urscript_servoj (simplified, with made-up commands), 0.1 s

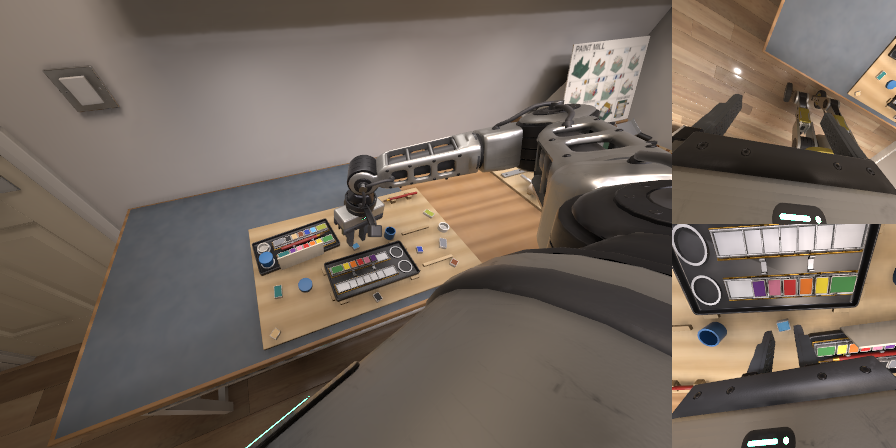R joints 66 65 -93 112 -109 71 55, 367 -288 51, 0 0 -100, 8 100 0, 28. L joints 103 79 -79 130 -72 107 -126, 300 300 321, 0 0 -100, 0 -100 0, 110. Torso joints 466. Base. Head -34 50. Camera 104 -43 535, 53 -36 -77, -56 -83 0
right: servoj([1.1489, 1.1367, -1.6249, 1.9507, -1.9100, 1.2384, 0.9580])
right: rq_move(191)
left: servoj([1.8056, 1.3783, -1.3763, 2.2695, -1.2541, 1.8611, -2.1985])
left: rq_move(0)
set_torso([0.466])
set_base([0.000, 0.000, 0.0000])
set_head([-0.5983, 0.8724])

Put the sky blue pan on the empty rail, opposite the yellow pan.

right: servoj([1.1326, 1.1264, -1.6305, 1.9318, -1.9225, 1.2198, 0.9596])
set_base([0.000, 0.000, -0.0001])
